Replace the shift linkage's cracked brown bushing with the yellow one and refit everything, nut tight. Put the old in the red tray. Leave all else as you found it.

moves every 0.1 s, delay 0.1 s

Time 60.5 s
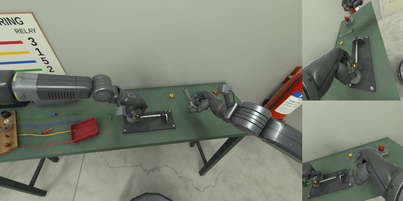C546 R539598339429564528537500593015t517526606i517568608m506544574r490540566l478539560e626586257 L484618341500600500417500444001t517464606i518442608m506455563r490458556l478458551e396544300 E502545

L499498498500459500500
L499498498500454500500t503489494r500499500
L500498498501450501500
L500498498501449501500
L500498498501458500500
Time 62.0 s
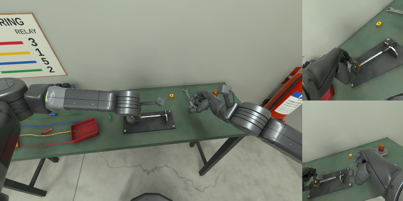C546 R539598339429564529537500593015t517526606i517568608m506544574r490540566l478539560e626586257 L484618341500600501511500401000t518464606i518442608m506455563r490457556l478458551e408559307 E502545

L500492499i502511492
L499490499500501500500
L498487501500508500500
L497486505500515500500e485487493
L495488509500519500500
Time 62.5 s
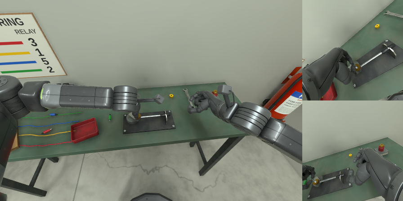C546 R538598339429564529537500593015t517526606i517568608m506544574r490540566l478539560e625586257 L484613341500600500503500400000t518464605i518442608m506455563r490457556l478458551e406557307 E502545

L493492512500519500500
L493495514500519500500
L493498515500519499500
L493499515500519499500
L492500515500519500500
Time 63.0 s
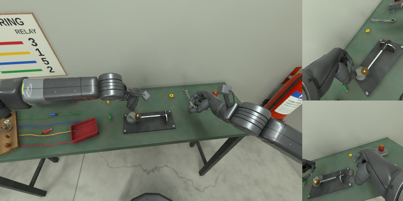C546 R539598339429564529537500593015t517526606i517568608m506544574r490540566l478539560e626586257 L481611348500600500469500405000t518464605i518442608m506455563r490457556l478458551e398554302 E502545

L493499515500519500500
L493500515500519500500e493496495
L493500514501519499500e495496496
L493500515501520499500
L493499515501520500500t500493497i503512491
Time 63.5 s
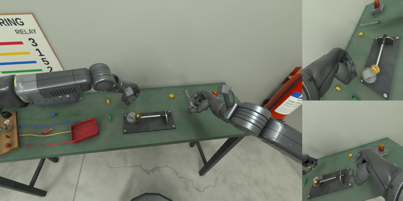C546 R539599339429564529537500593015t517526606i517568608m506544574r490540566l478539560e626586257 L478611356500600500439500421000t518464605i518442608m506455563r490457556l478458551e394553299 E502545

L493500515500519500500
L493500515500519500500
L493500514501519500500
L494502514501519500500
L494504513501520500500
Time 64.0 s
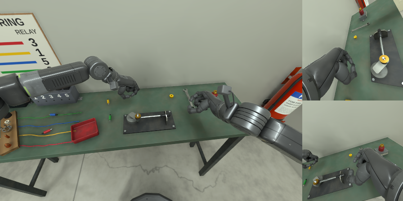C546 R539599339429564529537500593015t517526606i517568608m506544574r490540566l478539560e626586257 L474612364500600500416500445000t518464605i518442608m506455563r490457556l478458551e396555300 E502545

L494507512500520500500
L495509510500520500500
L496513508501520500500
L497515504501519500500
L498517502501518500500e517509509
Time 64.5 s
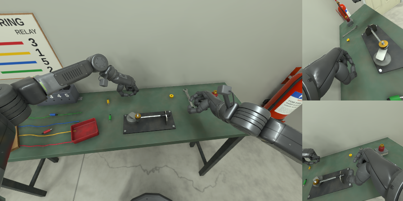C546 R539599339429564529537500593015t517526606i517568608m506544574r490540566l478539560e626586257 L472617370501600500403501478000t518464605i518442608m506455563r490457556l478458551e403562304 E502545

L499520500501516500500
L500528500500510501500
L500533499
L499529499500501500500
L499522499
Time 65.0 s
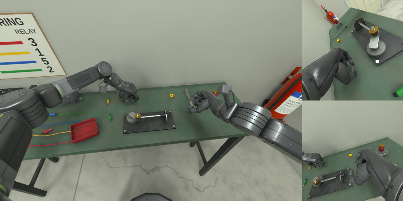C546 R539598339429564529537500593015t517526606i517568608m506544574r490540566l478539560e626586257 L472631370500600499400500496000t518464605i518442608m506455563r490457556l478458551e410569307 E502545

L500513499t500493498i503512490
L500507499
L499503500
L499503499t500491497i503513490
Lt500489496i503514490
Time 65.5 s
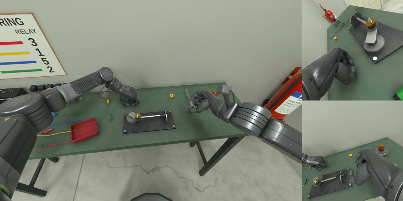C546 R539598339429564529537500593015t517526606i517568608m506544574r490540566l478539560e626586257 L472636371501600500400501496001t518465606i519443606m506455563r490457556l478458551e412573307 E502545

Lt500486494i503514490
L499501499t501484492i503515489
hold
hold
L499499499500500500500t502483492
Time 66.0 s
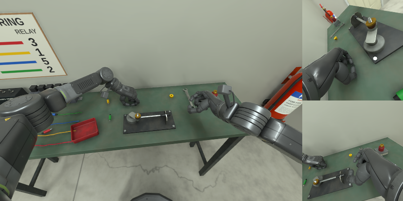C546 R539598339429564529537500593015t517526606i517568608m506544574r490540566l478539560e626586257 L472636371501600500400501496002t517466607i519443606m506455563r490457556l478458551e412573307 E502545

hold
hold
hold
L499499499
hold
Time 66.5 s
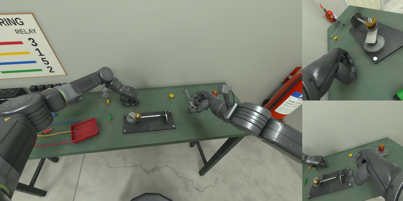C546 R539598339429564528537500593015t517526606i517568608m506544574r490540566l478539560e626586257 L472636371501600500400501496001t517465606i519443606m506455563r490457556l478458551e412573307 E502545

hold
hold
Lt501489495i502512493
L499501499t500497499i500504498
L499502499t500501500i499500500
Lt500502500i499499500
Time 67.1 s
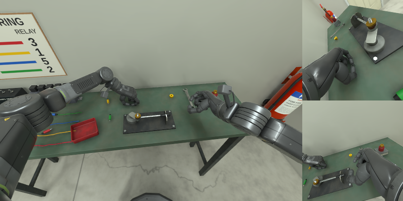C546 R539598339429564529537500593015t517526606i517568608m506544574r490540566l478539560e626586257 L472636371501600500400501496001t517465606i520443607m506455563r490457556l478458551e412573307 E502545

L499502499t500502500i500498500
Lt500502500i500497500
Lt500506500i499492500m500501502r500501502l500501501
Lt499512500i498488501m500501506r500503503l500501503
Lt499512500r500502506l501502506
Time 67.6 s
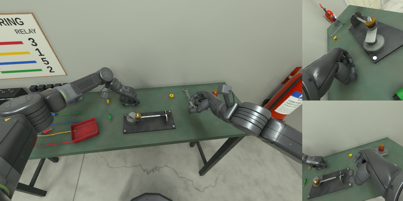C546 R539598339429564528537500593015t517526606i517568608m506544574r490540566l478539560e626586257 L472636371501600500400501496006t517469606i519439606m506455563r490457556l478458551e412573306 E502545

Lt500511500i499495501m500500506r500500504l501500504
Lm500500506r500500503l500500502
Lt500501501m500500505r500501505l501501504
L500499499t500495500i501505499m500500502r500501503l501501503
Lt501487497i502512495m500500498r500499500l501500500
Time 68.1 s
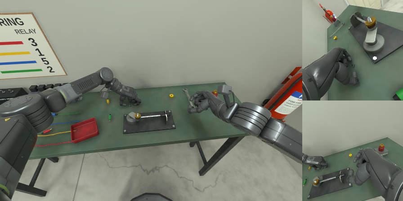C546 R539598339429564529537500593015t517526606i517568608m506544574r490540566l478539560e626586257 L472636371501600500400501496023t517481606i517430607m506457573r490460563l478460556e412573307 E502545

L500497499t502480494i503517492m500500497r500500497
L500495499t500501501i499494502m500500502r500500502l500500501
L499490499500499500500m500500502r500500502
L499482499500496500500r500500502
L499474500500492500500m500500501r500500501l500500501
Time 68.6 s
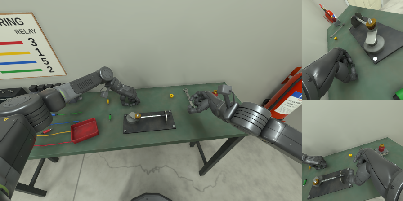C546 R539598339429564528537500593015t517526606i517568608m506544574r490540566l478539560e626586257 L472635370500600499400500496013t517473605i518433606m506457573r490460565l479461558e412572306 E502545

L500469499500487500500
L500467499500483500500
L500466497500481500500e480476493
L502467494500481500500
L505472486500481500500
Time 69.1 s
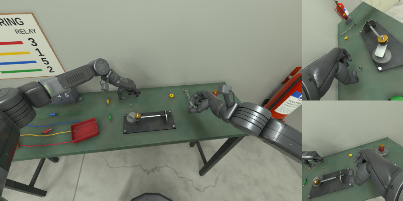C546 R539598339429564528537500593015t517526606i517568608m506544574r490540566l478539560e626586257 L472620370500600500404500472019t517477607i517429608m506457574r490460566l478461559e403564304 E502545

L509480479500481500500
L511488473500480499500
L512495470500480499500
L512498468499480500500
L513499469499481500500
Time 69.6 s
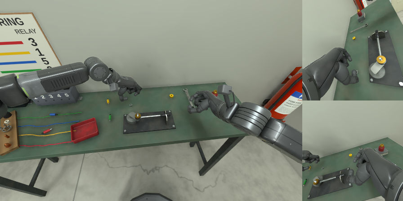C546 R539598339429564528537500593015t517526606i517568608m506544574r490540566l478539560e626586257 L476611360500600501419501441019t517477607i517429608m506457574r490460566l478461559e395554299 E502545

L513500469499481500500
L513502470500482500500
L512509472500488500500e504504503
L510517475e504507503
L505521485
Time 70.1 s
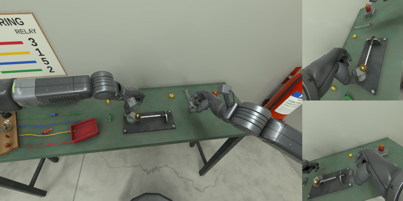C546 R539598339429564529537500593015t517526606i517568608m506544574r490540566l478539560e626586257 L483613344500600500440500420019t517477607i517429608m506457574r490460566l478461559e394553299 E502545

L502519493
L500513498
L500508499
hold
L499501500
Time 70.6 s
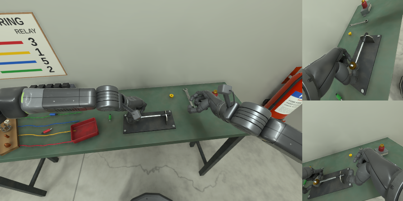C546 R539598339429564529537500593015t517526606i517568608m506544574r490540566l478539560e626586257 L485621340500600500441500420019t517477607i517429608m506457574r490460566l478461559e395557299 E502545

hold
L499500499
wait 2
Lt500499500i500501500
L500499499500499500500t500495500i500505500
hold
L501499499t501496500i501505500
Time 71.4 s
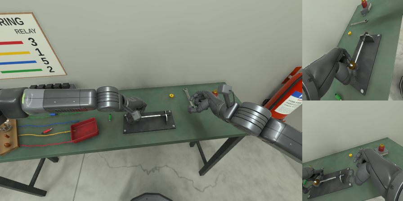C546 R539598339429564529537500593015t517526606i517568608m506544574r490540566l478539560e626586257 L484622340500600500441500419018t517476607i517430608m506457574r490460566l478461559e395558299 E502545

Li501504500
Lt500502499i500501499
Lt500499498i500503498m500500498r500500498l501500498
Lm500500497r500500497
Lt500496499i500504499m500500497l501500497
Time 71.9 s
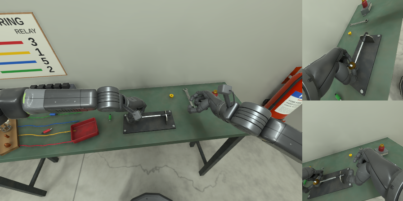C546 R539598339429564529537500593015t517526606i517568608m506544574r490540566l478539560e626586257 L485622340500600500441500419014t517474606i517434607m506457574r490460566l479461559e395558300 E502545

Lm500500497r500500497
Lm500500497r500500497l500500498
Lt500497499i500504499m500500497l500500498
L499499500i501505499m500500497r500500497l500500498
Lm500500497l500499498
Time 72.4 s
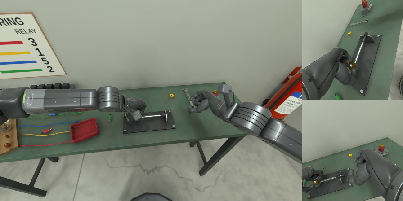C546 R539598339429564529537500593015t517526606i517568608m506544574r490540566l478539560e626586257 L485622340500600500441500419011t517472606i517435608m506457569r490460561l479461555e395558300 E502545

L499498500t500499500i500504499r500499498
L499496499i500503499m500499499
L500495499m500500501r500499500l500500501
L500493499r500499501
L500491499m500500502
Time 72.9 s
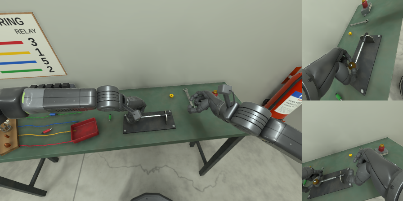C546 R539598339429564529537500593015t517526606i517568608m506544574r490540566l478539560e626586257 L485621340500600500441500419012t517472607i517435608m506456566r490459559l479460553e395557300 E502545

L499489500
L499487501
L496483507
L492480515
L486484531e498488499
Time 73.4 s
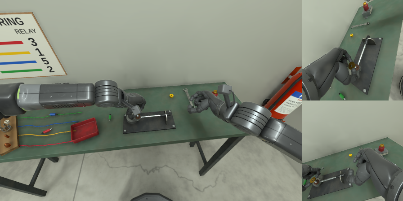C546 R539598339429564529537500593015t517526606i517568608m506544574r490540566l478539560e626586257 L484615341500600500441500419012t517472607i517435608m506456568r490458560l478460554e395555299 E502545

L481492543e500492500
L477498551e504497503
L477504550e507502505
L481520539e508511506
L488534526i501504498e508518505
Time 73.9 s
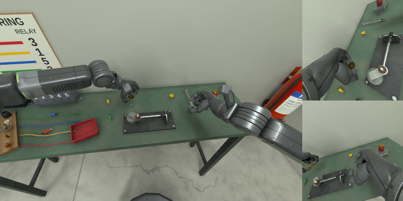C546 R539599339429564528537500593015t517526606i517568608m506544574r490540566l478539560e626586257 L475612363500600499441499419012t517472607i517435608m506456568r490458560l478460554e396552300 E502545

L494543512t500498499m500500499e507522504
L498540503i501505498m500500498r500500499l500500499e506520502
L500532498r500499498l500499498e504516501
L499523499t500499499i501503499e503511500
L499515499i500503499r499500500l501500500
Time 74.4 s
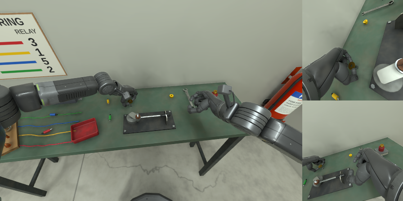C546 R539598339429564529537500593015t517526606i517568608m506544574r490540566l478539560e626586257 L472631370500600499441500419011t517472607i518435608m506456566r490458559l478459554e400561302 E502545

L500507499m500500501r500501501l501501501
L500504499r500501502l501501502
L500502499m500500502
hold
hold
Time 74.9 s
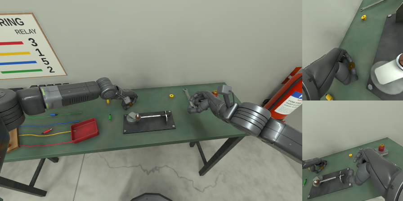C546 R539599339429564528537500593015t517526606i517568608m506544574r490540566l478539560e626586257 L472636370500600500441500419012t517472606i517435608m506456567r490459560l479460554e400564302 E502545

hold
Rt499495500i499505500 Li501502499
Lt499500500i500501500
Lt500501500i500499500
Lt500502500i500498500
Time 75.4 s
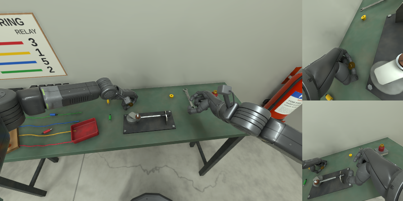C546 R539599339429564528537500593020t517522606i517572608m506544574r490540566l478539560e626586257 L472636370500600500441500419012t517472606i518435608m506456568r490459560l479460555e400564302 E502545

Lt500503500i500498500
Lt500504500i500497499
Li499496500r500500501
Li499497500m500500503r500500502l500500502
Lm500500505r500502503l500501504
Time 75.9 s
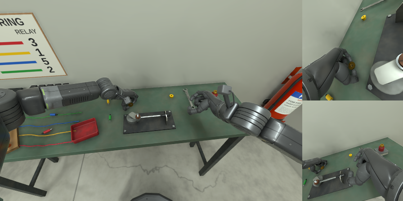C546 R539599339429564528537500593022t516521606i516573608m506544574r490540566l478539560e626586257 L472636370500600500441500419018t517477607i517431608m506456568r490459560l479460555e400564302 E502545

Lr500502503
Lm500500503r500501503
Ll500500501
L500498499l500500501
L500497499m500500501r500499501
L500495499
